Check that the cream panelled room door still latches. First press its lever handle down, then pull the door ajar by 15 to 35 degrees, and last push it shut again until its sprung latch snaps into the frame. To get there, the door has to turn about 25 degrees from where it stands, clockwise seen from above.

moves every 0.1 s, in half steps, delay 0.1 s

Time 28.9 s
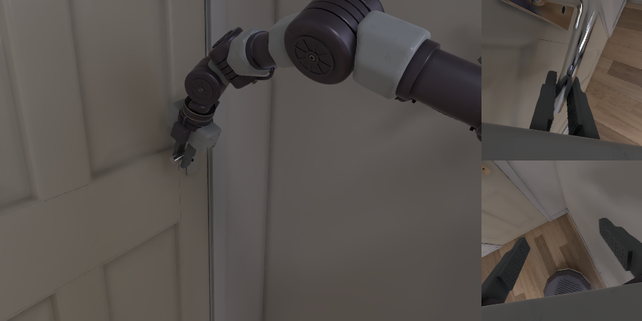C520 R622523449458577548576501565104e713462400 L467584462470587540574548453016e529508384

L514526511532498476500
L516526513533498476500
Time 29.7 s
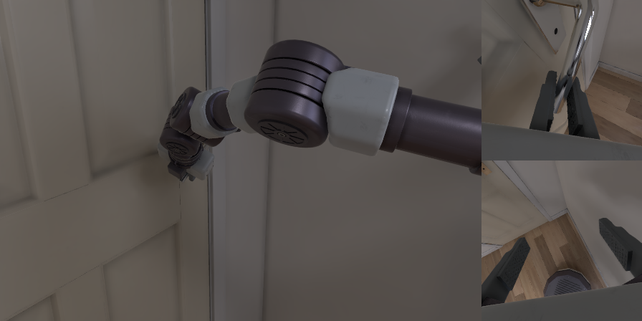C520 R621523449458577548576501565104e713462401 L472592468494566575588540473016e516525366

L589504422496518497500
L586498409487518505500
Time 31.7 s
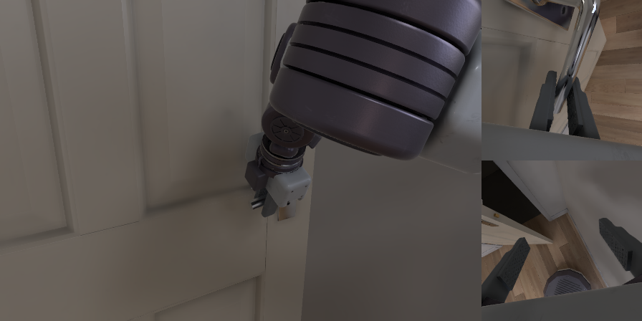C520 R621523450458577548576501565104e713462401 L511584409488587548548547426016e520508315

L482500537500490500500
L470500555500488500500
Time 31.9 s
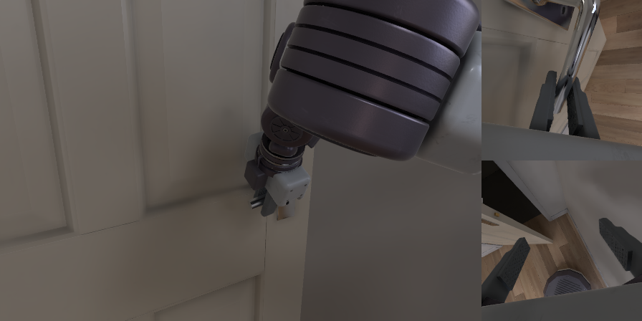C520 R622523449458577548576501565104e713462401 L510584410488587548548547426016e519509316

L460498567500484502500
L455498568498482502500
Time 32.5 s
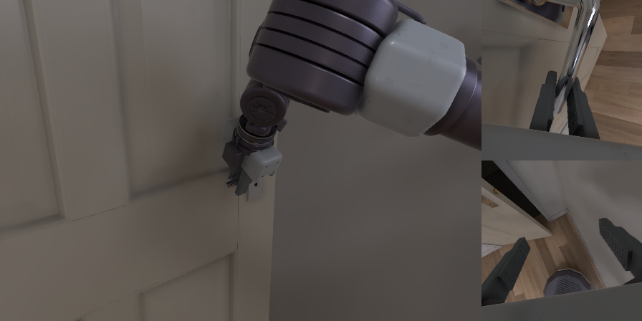C520 R622523450458577548576501565104e713462401 L497583431478588543557547433016e517506340

L425494578497478504500
L428496571500480502500
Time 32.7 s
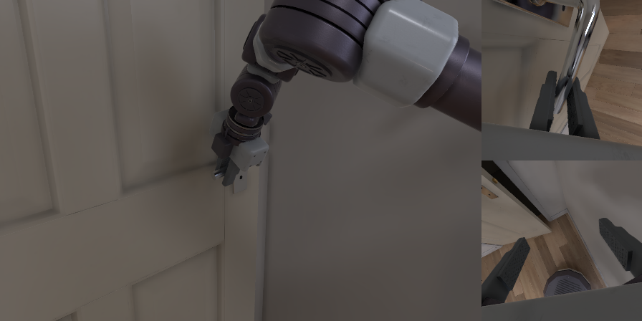C520 R622523449458577548576501565104e713462400 L490583439474588540561547436016e520501353

L437496558500482502510
L448496544500484500500
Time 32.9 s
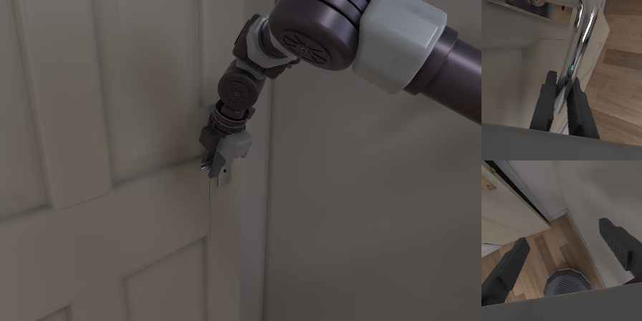C520 R621523450458577548576501565104e713462400 L482583448470588537564547440016e524501364

L458496534500486500500
R505498497 L469494530502490500500
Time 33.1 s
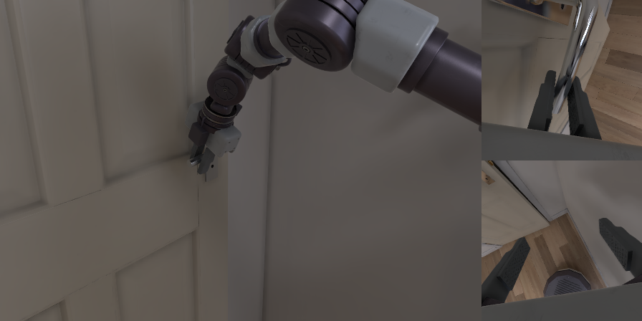C520 R621523450458577548576501565104e713462400 L476583453468588535568547443021e526502373

L477494522502494502500
L483496515502496502491
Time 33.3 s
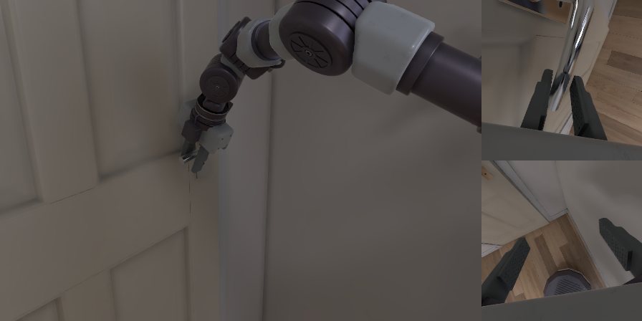C520 R621523449458577548576501565104e713462400 L472582456467588534570547446027e528504379

L487498512502496502500
L487496512502496500500
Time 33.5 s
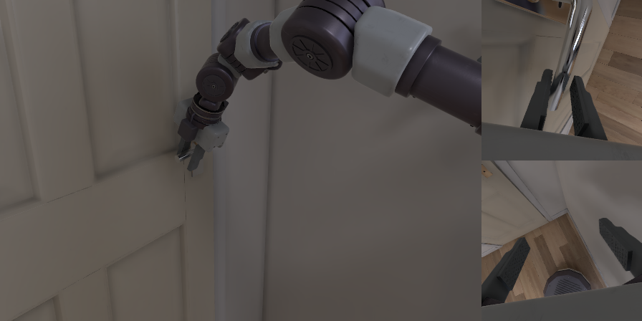C520 R621523450458577548576501565104e713462400 L470583458466588533571547447026e529505381

L488496510500496500500
L486494509
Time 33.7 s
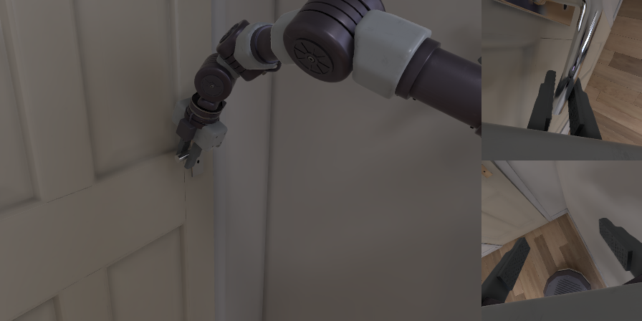C520 R622523449458577548576501565104e713462400 L469583459466588533571547448019e530507384

L483494513502496502500
L480494516
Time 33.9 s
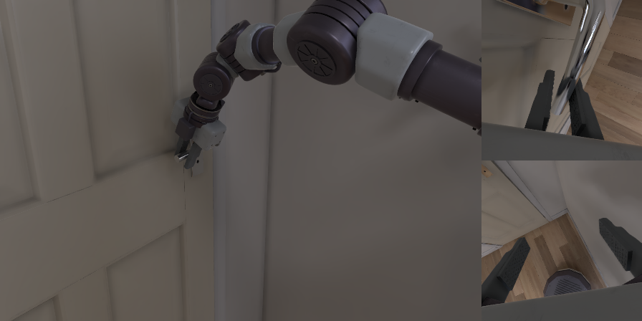C520 R622523449457576548576501565104e713462400 L469583459466588532572546448022e531508386

L481494514
R500500500 L483494513502496502500
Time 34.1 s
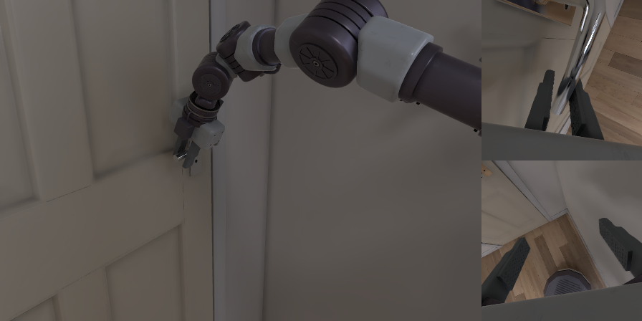C520 R622523449458577548576501565104e712462401 L468583460466588532572547449022e531509388

L488492508
hold
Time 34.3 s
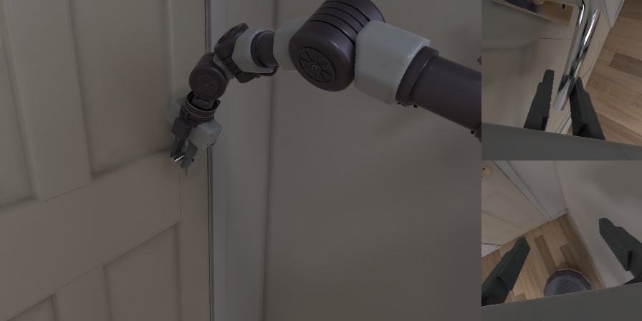C520 R621523450458577548576501565104e712462401 L466584462465588532572547449025e532511389

L498486502
hold
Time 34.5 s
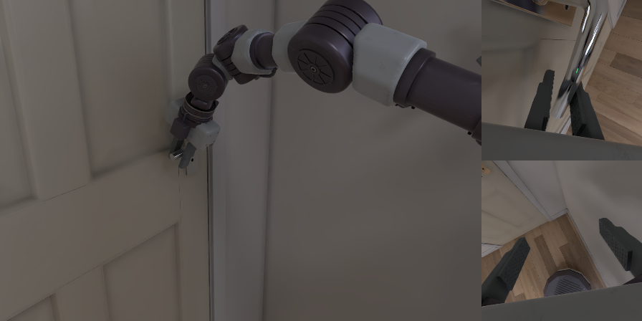C520 R621523450458577548576501565104e713462400 L465583462465588532573547450022e532511390

hold
L505488495502500500524
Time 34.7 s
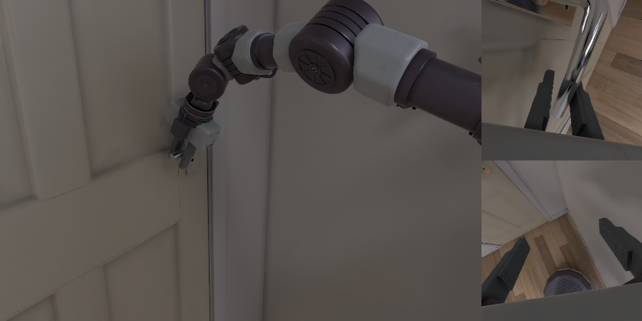C520 R622523449458577548576501565104e713462400 L465583462465588532573547450022e532512390

L512488490502502500500
L515482487
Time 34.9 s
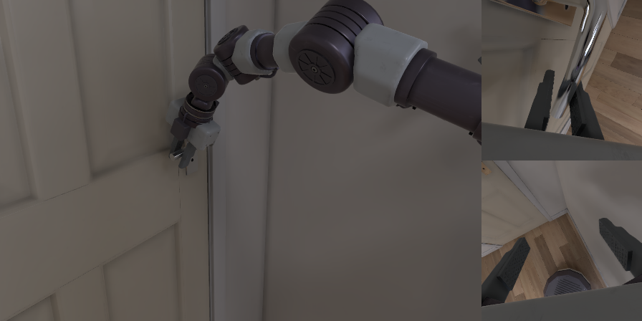C520 R622523449458577548576501565104e713462400 L465583462464588532572548450022e532511390

L517476485
R504498499 L522458480
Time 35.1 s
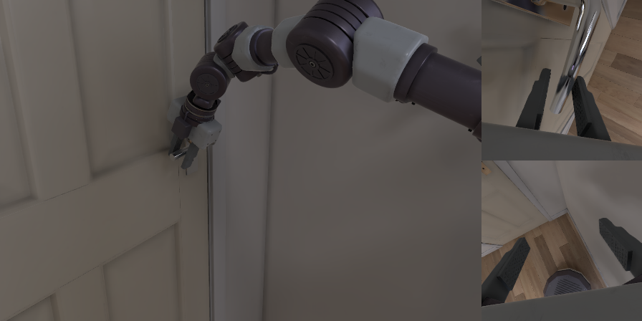C520 R621523450458577548576501565104e713462400 L466582461465588533572548450035e531508387

L532440474
L542426466
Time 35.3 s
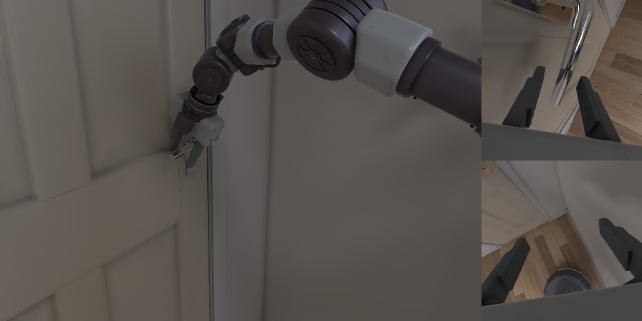C520 R621523450458577548576501565104e713462400 L468578460465588533572548450046e531505385

L552420458500500500540e503444447
L559424451500500500540
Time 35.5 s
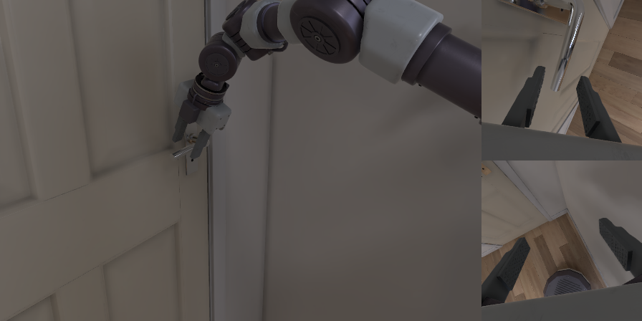C520 R622523450458577548576501565104e713462400 L472571457465588533572548450046e532498379

L566432448498500498540
L563448450498500498540
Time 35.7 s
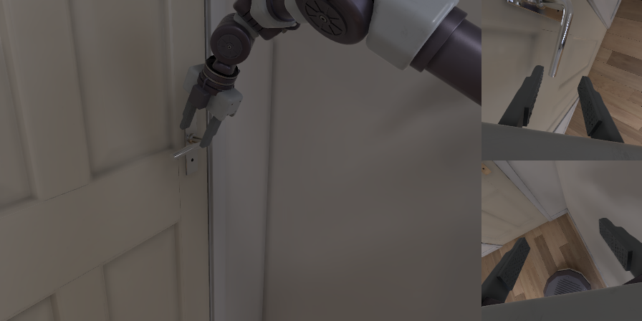C520 R622523450458577548576501565104e713462400 L478563452464587533572548450053e531493372

L560458457498500500540
L543474468498500500533
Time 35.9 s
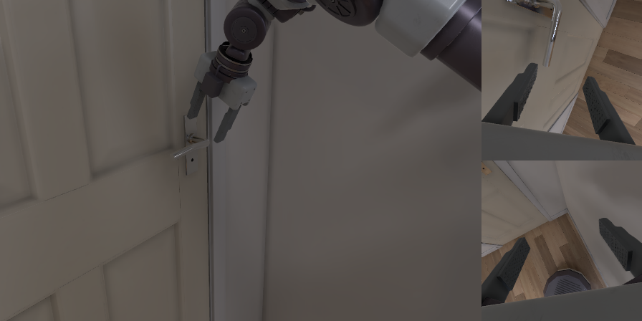C520 R622523449458577548576501565104e713462401 L484557446465588533572548450071e532488365

L529484479
L515494489
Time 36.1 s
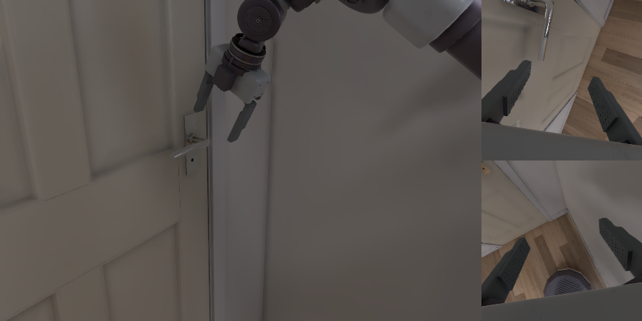C520 R622523449458577548576501565104e713462401 L489554443465588533572548450089e532485361

L507498495500500500500
hold
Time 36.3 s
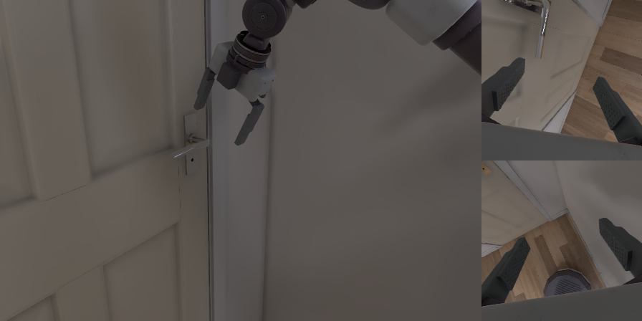C520 R622523450458577548576501565104e713462401 L490554442465588533572547449104e532485359

hold
L502496498
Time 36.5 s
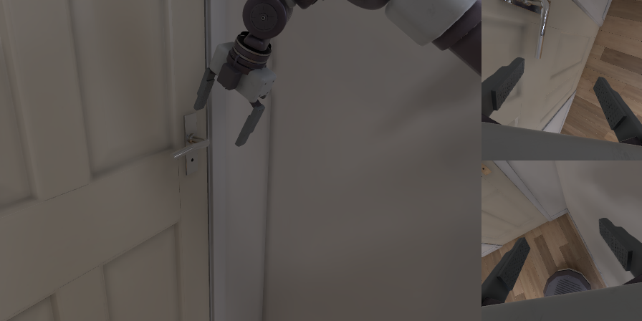C520 R621523450458577548576501565104e713462401 L490554442465588533572547449104e532485359

hold
hold
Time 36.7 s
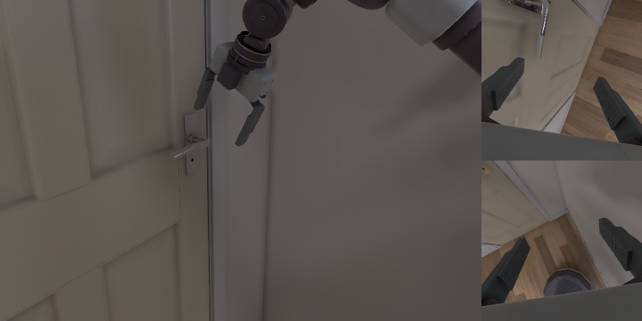C520 R621523450458577548576501565104e713462401 L490554442465588533572547449104e532485359

hold
hold
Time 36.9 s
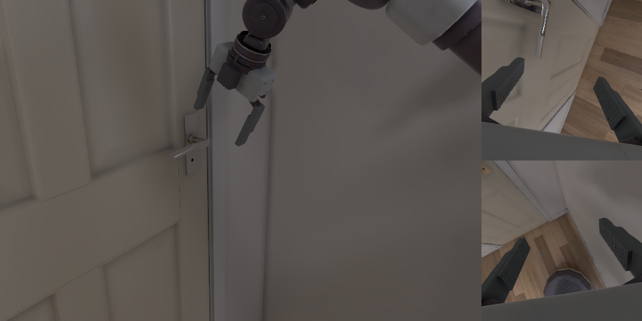C520 R622523450458577548576501565104e713462401 L490554442465588533572547449104e532485359

hold
hold
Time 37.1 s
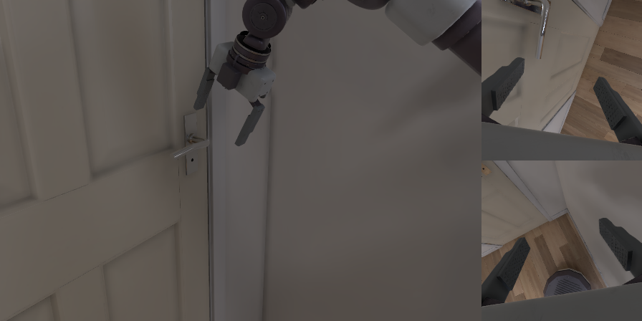C520 R621523450458577548576501565104e713462401 L490554442465588533572547449104e532485359

hold
hold
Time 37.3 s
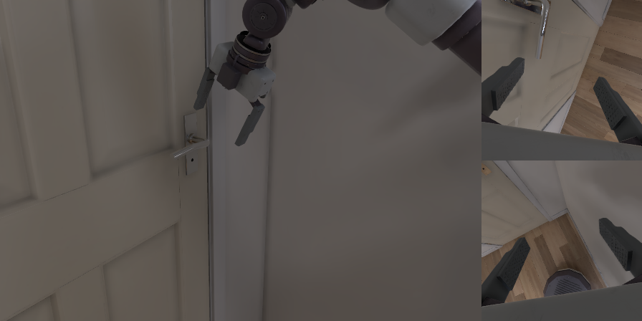C520 R621523450458577548576501565104e713462401 L490554442465588533572547449104e532485359

done
